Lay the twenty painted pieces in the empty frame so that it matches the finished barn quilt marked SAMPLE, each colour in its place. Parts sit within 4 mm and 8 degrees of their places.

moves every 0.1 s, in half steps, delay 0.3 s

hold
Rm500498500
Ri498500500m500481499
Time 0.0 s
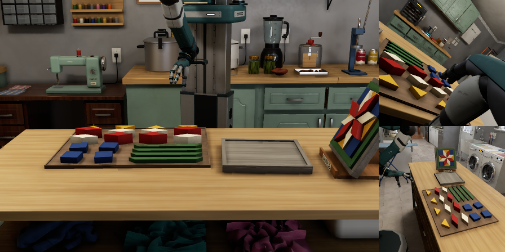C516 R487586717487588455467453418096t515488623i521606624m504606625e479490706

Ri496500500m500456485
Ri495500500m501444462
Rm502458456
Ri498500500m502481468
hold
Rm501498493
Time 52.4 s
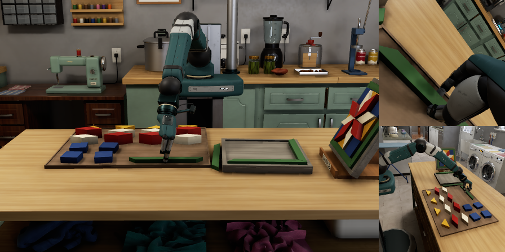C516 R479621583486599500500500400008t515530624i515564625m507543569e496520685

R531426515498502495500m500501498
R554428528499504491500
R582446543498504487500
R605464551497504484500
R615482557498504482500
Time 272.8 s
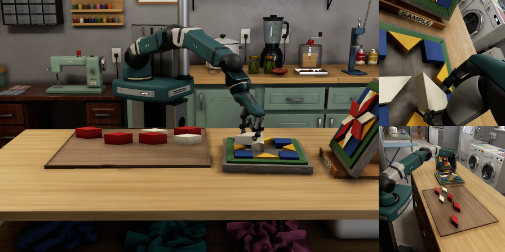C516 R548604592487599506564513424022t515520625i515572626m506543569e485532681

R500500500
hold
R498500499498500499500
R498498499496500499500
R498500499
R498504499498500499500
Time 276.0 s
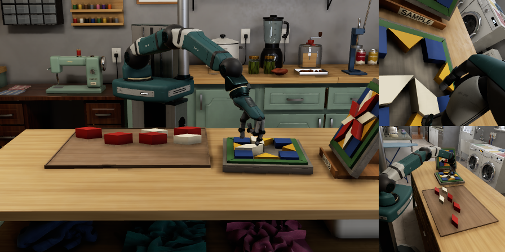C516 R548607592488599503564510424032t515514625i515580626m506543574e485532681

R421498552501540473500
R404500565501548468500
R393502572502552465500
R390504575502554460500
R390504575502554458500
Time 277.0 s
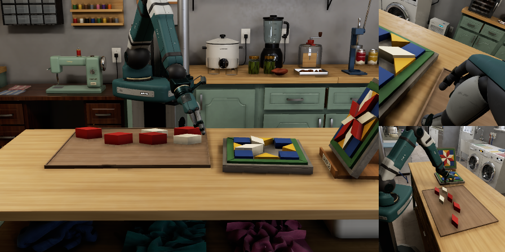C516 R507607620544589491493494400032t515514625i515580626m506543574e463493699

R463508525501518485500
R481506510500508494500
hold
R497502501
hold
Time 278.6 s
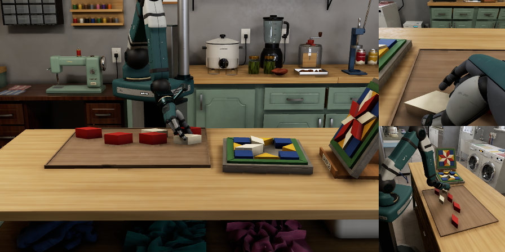C516 R496617633561576479468500405032t515514625i515580626m506543574e461494696

Rt500505500i500495500
hold
Ri500494500
Rt500504500i500494500
Rt500504500i500494500
Rt500504500i500493500
Rt500502499i500496499
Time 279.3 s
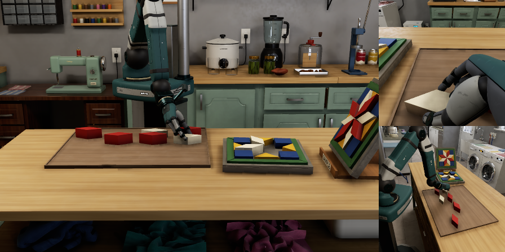C516 R496617633561576479468500405025t515519625i515574626m506543574e461495695

Rt500503499i500496499m500500498
Rm500500497
Rm500500497
Rm500500497
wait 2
R501498498503494510500
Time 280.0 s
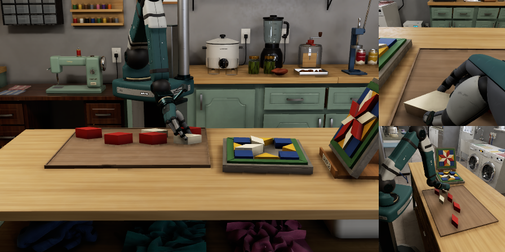C516 R496617633561576479468500405023t515519624i515571626m507543570e461495695

R503496497505484521500
R508496496507470539500
R513494494508456550500
R515494495504444555500
R513494494499438555500
R512496496493434553500
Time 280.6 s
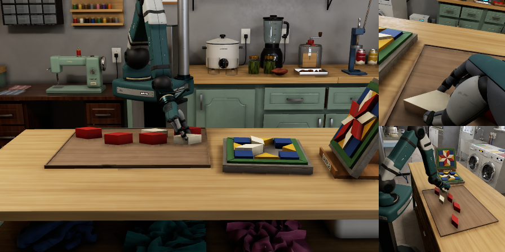C516 R496617633546588492485499401023t515519624i515571626m507543569e460491699

R513498500487432548500
R513500505479430546500
R511500506474430544500
R511500506469432540500
R510502508463436538500
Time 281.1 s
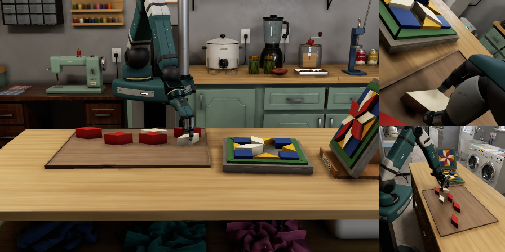C516 R498617632499600498544498410023t515519624i515571626m507543569e462491701

R505506510454440534500
R502506511446444531500
R500508513440450529500
R498508512437458526500
R498508510444470518500
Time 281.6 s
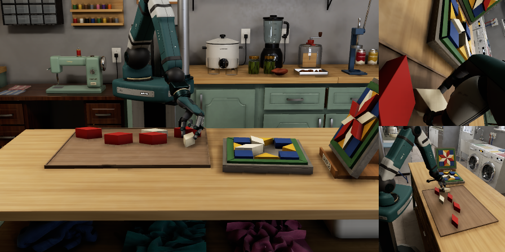C516 R499617633478586455588498453023t515519624i515571626m507543569e465492701

R498506506457482512500
R499504502476492506500
R500498500
R498486499504502499500
R501472498510504497500
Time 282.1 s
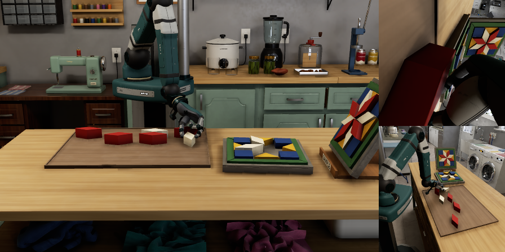C516 R499617633484551415598500481023t515519624i515571626m507543569e471500694

R509456493510502497500
R523444483507500498500
R548446462504496499500
R574456444502494501500
R594474430502492501500
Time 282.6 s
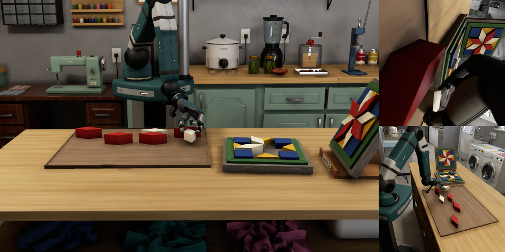C516 R501610632484554418598500480023t515519624i515571626m507543569e467492701

R605488423500492500500
R609496423501492498500
R611498423501492498500
R611500423498492499500
R611500423498492499500
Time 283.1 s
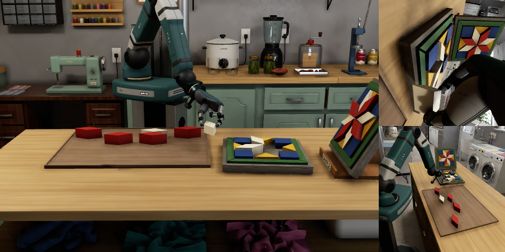C516 R520602617488556418599500486023t515519624i515571626m507543569e471495701

R608500425500494500500
R604500429500494500500
R589506443
R569512457499496497500
R544514473
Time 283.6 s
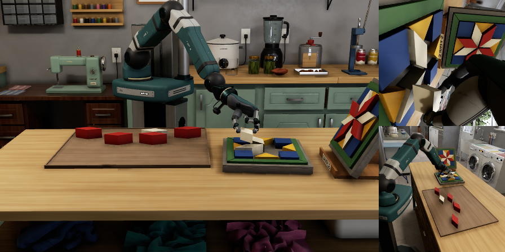C516 R549602595493556418600501492023t515519624i515571626m507543569e483512692

R523514489
R509508499
hold
Rt499503500i501496499
hold
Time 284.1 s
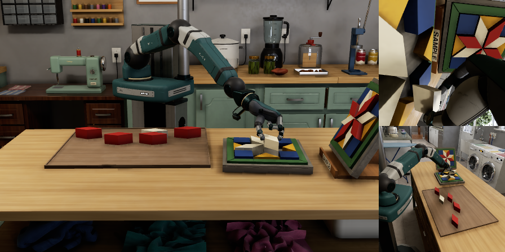C516 R565604584495556417600500494023t515519624i515571626m507543569e490528686

hold
R502500501
R502500501501498503500
R502502501
R502504501
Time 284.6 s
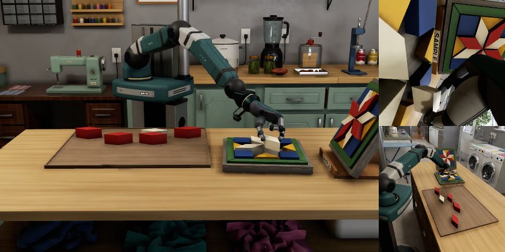C516 R565605584496556417600500495023t514519625i515570625m507543569e490528686

R499512502
R499518502
R500524500
R500528500
R498524499
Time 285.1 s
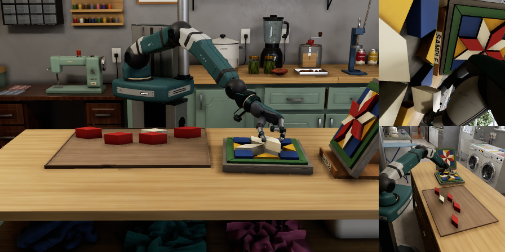C516 R566607585496556417600501495023t514519625i515570625m507543569e491530686

R498518499
R500510500
hold
hold
R499498502t501504500i500498500
